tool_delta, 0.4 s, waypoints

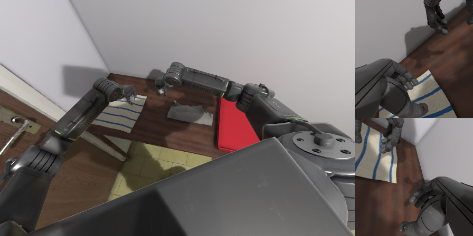R -80 528 462, 0 100 0, -68 0 73, 35, tips 13 15 105, 18 63 105, 3 63 105, -10 64 102, -23 65 92. L -226 529 415, 0 100 0, -12 0 -99, 35, tips 13 -16 104, 17 -63 105, 4 -64 106, -10 -64 102, -24 -65 92. Base. Camera 631, 0 87 50, 100 0 0

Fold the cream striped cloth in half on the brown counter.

R602539536500500559502t500499500i500501500m500500499r500501500l500501500 L370496534500500497501t500501500i500499500m500499500r500499500l500499500 B500500500
